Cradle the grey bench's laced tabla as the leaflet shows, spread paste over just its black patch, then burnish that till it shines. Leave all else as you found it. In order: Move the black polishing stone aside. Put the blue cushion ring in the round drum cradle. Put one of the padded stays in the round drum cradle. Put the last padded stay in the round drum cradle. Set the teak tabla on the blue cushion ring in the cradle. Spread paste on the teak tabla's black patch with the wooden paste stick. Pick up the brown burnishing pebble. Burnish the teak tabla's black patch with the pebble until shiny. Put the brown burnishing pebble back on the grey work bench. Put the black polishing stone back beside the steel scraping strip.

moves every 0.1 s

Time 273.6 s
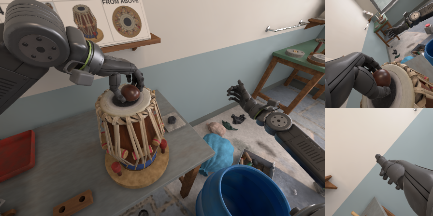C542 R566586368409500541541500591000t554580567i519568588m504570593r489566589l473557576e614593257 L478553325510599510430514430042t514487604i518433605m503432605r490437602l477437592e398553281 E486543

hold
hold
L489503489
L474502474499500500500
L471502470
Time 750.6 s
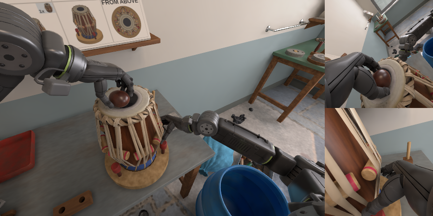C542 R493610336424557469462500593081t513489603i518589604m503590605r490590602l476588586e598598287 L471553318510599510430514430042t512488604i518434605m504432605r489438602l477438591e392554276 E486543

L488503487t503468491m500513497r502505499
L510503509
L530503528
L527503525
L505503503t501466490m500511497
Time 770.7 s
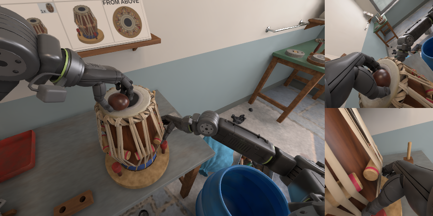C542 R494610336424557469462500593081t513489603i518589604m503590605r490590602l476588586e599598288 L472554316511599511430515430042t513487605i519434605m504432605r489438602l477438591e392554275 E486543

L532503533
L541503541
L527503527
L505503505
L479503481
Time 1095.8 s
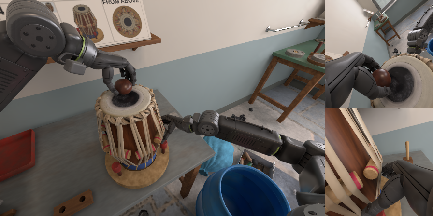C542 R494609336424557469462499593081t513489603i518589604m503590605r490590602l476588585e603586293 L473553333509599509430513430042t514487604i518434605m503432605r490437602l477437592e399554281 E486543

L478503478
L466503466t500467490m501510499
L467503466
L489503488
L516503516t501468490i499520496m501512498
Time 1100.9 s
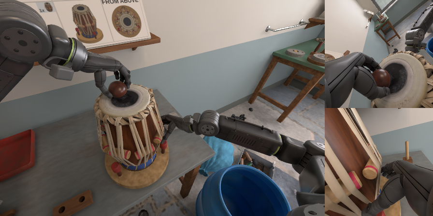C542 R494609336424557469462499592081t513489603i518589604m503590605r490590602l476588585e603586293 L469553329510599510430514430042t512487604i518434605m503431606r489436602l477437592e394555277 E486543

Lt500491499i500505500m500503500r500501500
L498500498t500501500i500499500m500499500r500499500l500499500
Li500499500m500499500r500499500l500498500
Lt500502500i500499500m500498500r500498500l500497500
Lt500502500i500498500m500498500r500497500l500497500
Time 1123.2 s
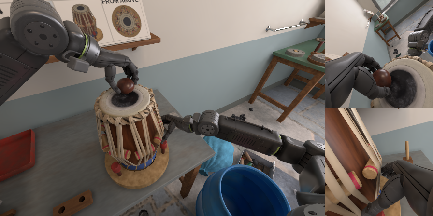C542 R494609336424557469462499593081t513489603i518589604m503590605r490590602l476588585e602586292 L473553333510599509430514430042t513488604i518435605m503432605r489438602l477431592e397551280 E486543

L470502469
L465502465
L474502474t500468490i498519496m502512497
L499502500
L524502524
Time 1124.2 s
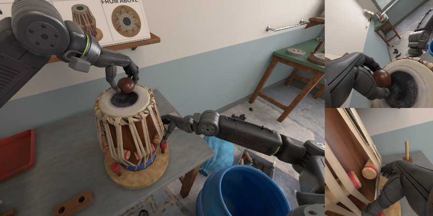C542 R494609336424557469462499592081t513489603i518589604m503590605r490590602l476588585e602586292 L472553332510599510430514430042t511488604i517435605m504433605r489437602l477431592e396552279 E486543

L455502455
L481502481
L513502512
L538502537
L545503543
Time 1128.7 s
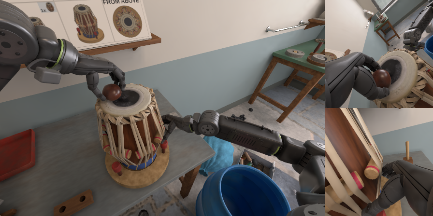C542 R494609336424557469462499593081t513489603i518589604m503590605r490590602l476588585e603586293 L467553327510599510430514430042t511488604i518435605m504432605r489437602l477431592e392555275 E486543

L534503532t504467490i499518496m500512497r501505499
hold
L496502494
L473502473
L465502465
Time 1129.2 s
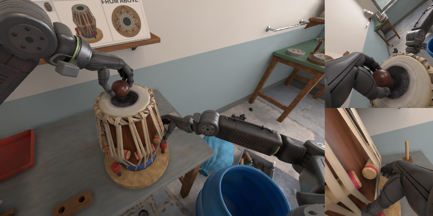C542 R494609336424557469462499592081t513489603i518589604m503590605r490590602l476588585e602586292 L470553330509599510430513430042t512488604i518435605m504432605r489437602l477431592e395554279 E486543

L469502469
L492502492
L519502518
L536502535
L540502538
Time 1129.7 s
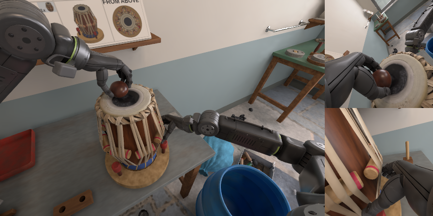C542 R494609336424557469462499593081t513489603i518589604m503590605r490590602l476588585e603586293 L471553331509599509430513430042t513488604i518435605m504432605r490438602l477431592e395554278 E486543

L519502516
L489503487
L464502464
L452502453
L470502471
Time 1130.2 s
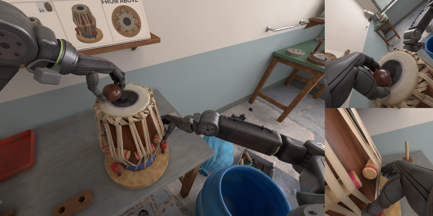C542 R494609336424557469462499592081t513489603i518589604m503590605r490590602l476588585e603586293 L464553323510599510430514430042t513487604i518434605m503432605r490437602l477431592e391555275 E486543

L501502501
L531502529
L545502543
hold
L509503506
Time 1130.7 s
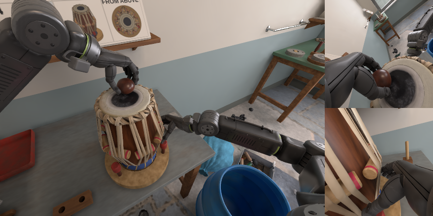C542 R494609336424557469462499593081t513489603i518589604m503590605r490590602l476588585e602586292 L474553333509599509430513430042t513488604i518435605m503433605r490438602l477431592e399553281 E486543

L481502480
L463502463
L465502466
L481502481
L507502506
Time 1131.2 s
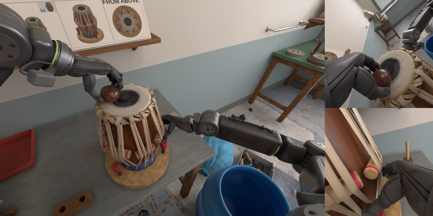C542 R494609336424557469462499592081t513489603i518589604m503590605r490590602l476588585e603586293 L465553324510599510430514430042t513488604i518435605m503432605r490437602l477431592e390555274 E486543

L528502528
L535502533
L529503527
L506502503
L479502479
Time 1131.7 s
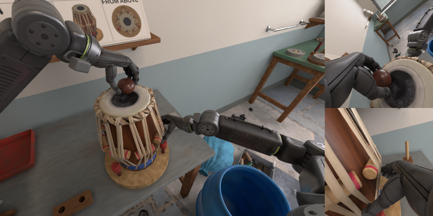C542 R494609336424557469462499592081t513489603i518589604m503590605r490590602l476588585e602586292 L473553332509599509430513430041t513487604i518434605m503432605r490437602l477431592e399554282 E486543

L464502464
L460502461
L481502481
L511502511
L536502535
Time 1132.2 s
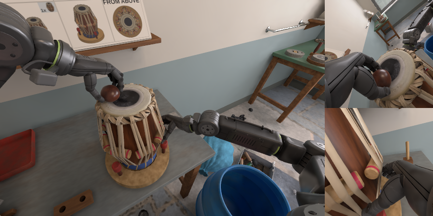C542 R494609336424557469462499593081t513489603i518589604m503590605r490590602l476588585e603586293 L467553326510599510430514430042t513488604i518435605m503432605r490438602l477431592e391555274 E486543

L548503546
L529503526
L497502494
L479502478
L481503481
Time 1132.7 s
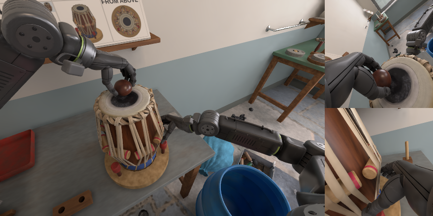C542 R494609336424557469462499592081t513489603i518589604m503590605r490590602l476588585e603586293 L471553330509599510430514430041t513487604i518434605m503432605r489437602l477431592e397554280 E486543

L491502491
hold
hold
hold
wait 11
L497503497
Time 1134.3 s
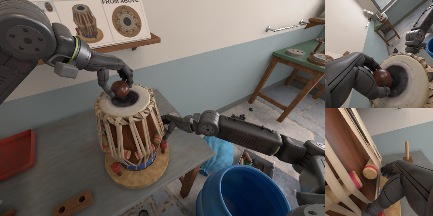C542 R494609336424557469462499592081t513489603i518589604m503590605r490590602l476588585e603586293 L470553329509599510430513430041t513487604i518434605m503432605r489437602l477431592e395554279 E486543

L484502484
L470502470
L477503477
L498502498
L524502523
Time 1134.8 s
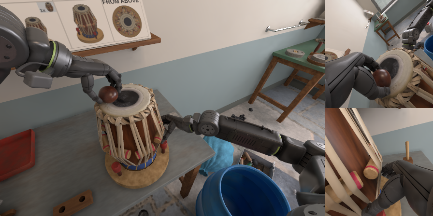C542 R494609336424557469462499592081t513489603i518589604m503590605r490590602l476588585e603586293 L465553323510599510430514430042t513488604i518435605m503432605r490437602l477431592e390555274 E486543

L539502538
L532503529
L512503510
L485502484501500499500
L467502467
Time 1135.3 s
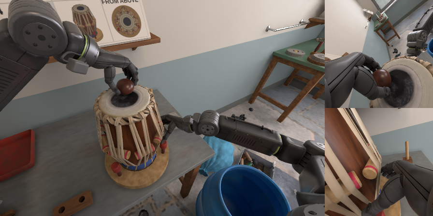C542 R494609336424557469462499592081t513489603i518589604m503590605r490590602l476588585e602586292 L473553332509599509430513430041t513487604i518434605m503432605r489437602l477431592e397554280 E486543

L466502466
L477503477
L503503502t500468490m501512498r501504500
L526502525
L536502535
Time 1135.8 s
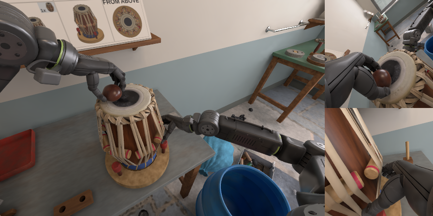C542 R494609336424557469462499593081t513489603i518589604m503590605r490590602l476588585e603586293 L468553327510599510430514430042t513488604i518435605m504432605r490437602l477431592e393555277 E486543

L532503531
L507503505
L480502478
L461502461
L457502458t504467490
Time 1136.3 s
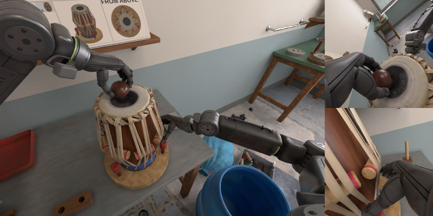C542 R494609336424557469462499592081t513489603i518589604m503590605r490590602l476588585e602586292 L468553327510599510430514430042t511487604i518435605m504432605r490436603l477431592e393555276 E486543

L482502482
L514502513
L539502538
L547503545
L525503522
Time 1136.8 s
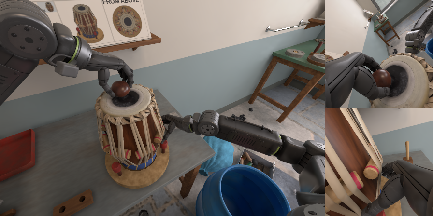C542 R494609336424557469462499593081t513489603i518589604m503590605r490590602l476588585e603586293 L472553331510599509430513430042t513488604i518435605m504433605r490437603l477431592e398554281 E486543

L494503492
L467502467
L457502457
L472502471
L497502496
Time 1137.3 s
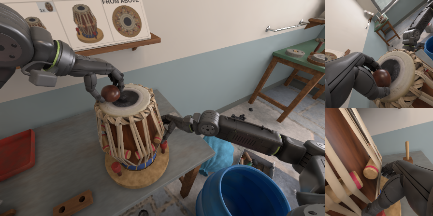C542 R494609336424557469462499592081t513489603i518589604m503590605r490590602l476588585e603586293 L464553323510599511430515430041t513487604i518435605m504432605r490437603l477431592e390556273 E486543

L523502522
L537503536
L531503529
L513503511
L487502486r500505499
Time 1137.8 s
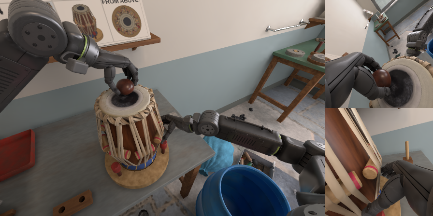C542 R494609336424557469462499592081t513489603i518589604m503590605r490590602l476588585e603586293 L473553332510599509430513430041t513488604i518435605m504432605r490437603l477431592e398554281 E486543

L468502468
L466502467
L478502477
L504502503
L526502525
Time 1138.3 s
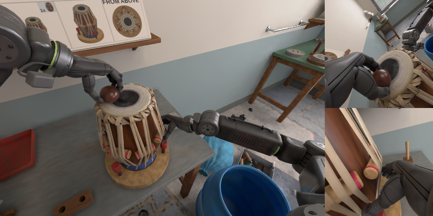C542 R494609336424557469462499592081t513489603i518589604m503590605r490590602l476588585e603586293 L465553324510599510430515430041t513488604i518435605m504432605r489437602l477431592e391556274 E486543

L535503534
L531503529
L506502504
L479502478
L462502462
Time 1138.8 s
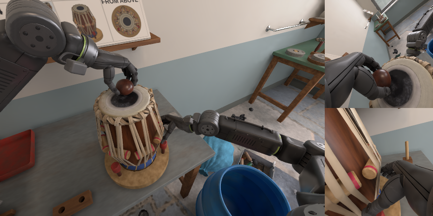C542 R494609336424557469462499592081t513489603i518589604m503590605r490590602l476588585e602586292 L472553330510599509430514430041t513487604i518435605m504432605r489437602l477431592e396555279 E486543

L460502460
L484502485
L513502513
L524502523
L519502517
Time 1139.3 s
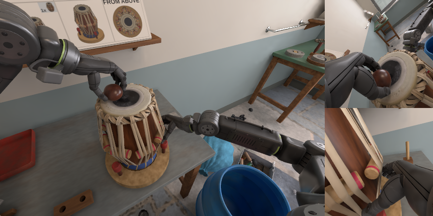C542 R494609336424557469462499593081t513489603i518589604m503590605r490590602l476588585e603586293 L468553327510599509430514430041t513488604i518435605m504432605r489437602l477431592e393555277 E486543

hold
hold
hold
hold
hold
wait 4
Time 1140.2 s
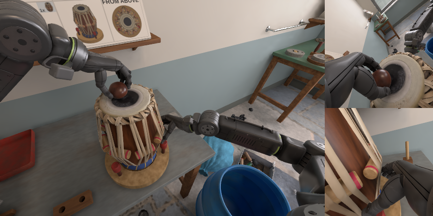C542 R494609336424557469462499592081t513489603i518589604m503590605r490590602l476588585e603586293 L469553328510599509430514430041t513487604i518435605m504432605r489437602l477431592e394555278 E486543

hold
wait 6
L504502503
L518502517
L528502525
L514502510
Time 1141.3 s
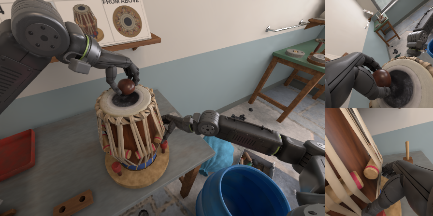C542 R494609336424557469462499593081t513489603i518589604m503590605r490590602l476588585e603586293 L475553333510599509430513430041t513488604i518435605m504432605r489437602l477431592e399554282 E486543

L487502485501500500500
L463502462
L457502458m500512497r502506499
L477502477
L504502504
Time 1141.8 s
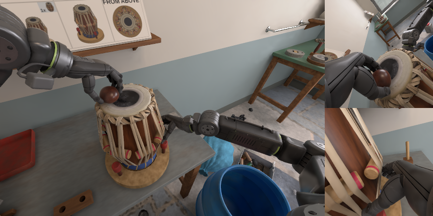C542 R494609336424557469462499592081t513489603i518589604m503590605r490590602l476588585e603586293 L465553323510599511430515430041t514488604i518435605m504432605r490437602l477431592e390556273 E486543

L530502528
L539503537
L526503524
L504502502
L478502477
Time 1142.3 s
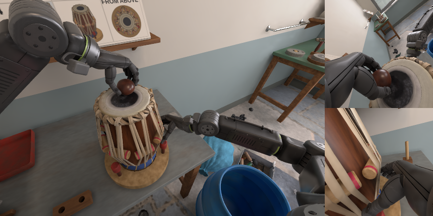C542 R494609336424557469462499592081t513489603i518589604m503590605r490590602l476588585e602586292 L473553331510599510429514430041t514487604i518435605m504432605r490438602l477431592e398554281 E486543

L465502465t500467490m500511498r501505499
L470502470
L487502487
L513502513
L530503530
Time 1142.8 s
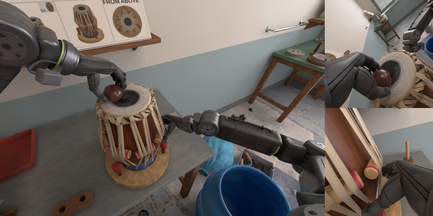C542 R494609336424557469462499592081t513489603i518589604m503590605r490590602l476588585e603586293 L468553326510599510430514430041t513488604i518435605m503432605r490437602l477431592e392556275 E486543

L532503531
L520502518
L494502492
L472502471
L464502464
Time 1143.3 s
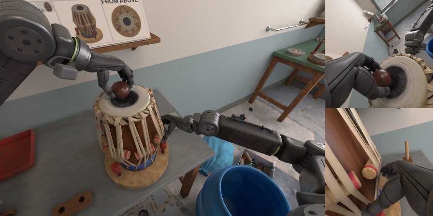C542 R494609336424557469462499592081t513489603i518589604m503590605r490590602l476588585e602586292 L469553327510599510430514430041t513487604i518435605m503432605r490437602l477431592e395555278 E486543

L472502472
L499502498
L524502523
L539503537
L535503533
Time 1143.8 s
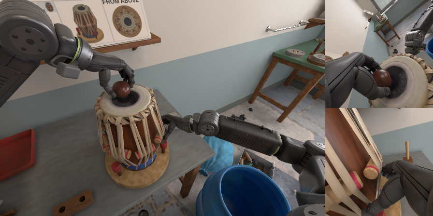C542 R494609336424557469462500593081t513489603i518589604m503590605r490590602l476588585e603586293 L473553331510599509430514430041t513488604i518435605m503432605r490437602l477431592e396555279 E486543

L508502505
L478502477
L458502458
L457502458
L485502485
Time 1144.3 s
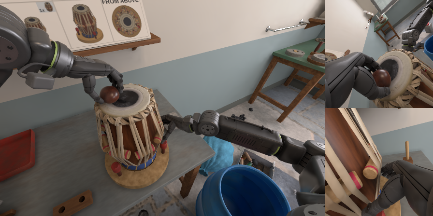C542 R494609336424557469462499592081t513489603i518589604m503590605r490590602l476588585e603586293 L464553321510599511430515430041t513487604i518435605m503432605r490437602l477431592e390556273 E486543

L518502517
L542502540
L544503542
L519503517
L488502487
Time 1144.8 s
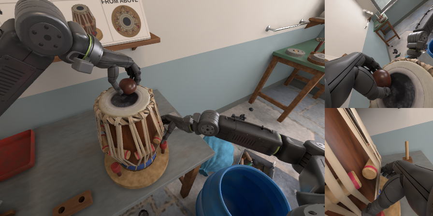C542 R494609336424557469462499592081t513489603i518589604m503590605r490590602l476588585e602586292 L474553332510599509429513430041t513487604i518435605m503432605r490437602l477431592e399554282 E486543

L463502463
L458502458
L478502478
L505502504
L529502528
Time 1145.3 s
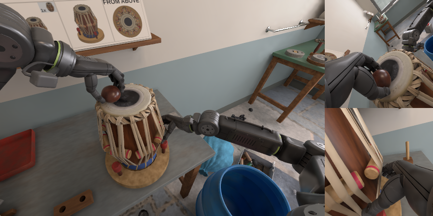C542 R494609336424557469462499593081t513489603i518589604m503590605r490590602l476588585e603586293 L467553325510599510430514430041t513488604i518435605m503432605r490437602l477431592e391556274 E486543

L538503536
L525503523
L502502500
L476502476
L464502465
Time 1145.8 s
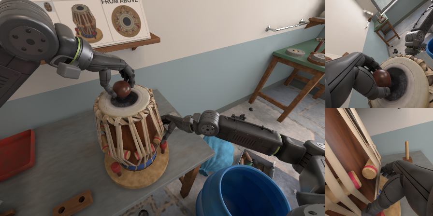C542 R494609336424557469462499592081t513489603i518589604m503590605r490590602l476588585e602586292 L470553327510599510430514430041t513487604i518435605m503432605r490437602l477431592e396555279 E486543

L472502472
L490502489
L511502510
L522503521
L520502519
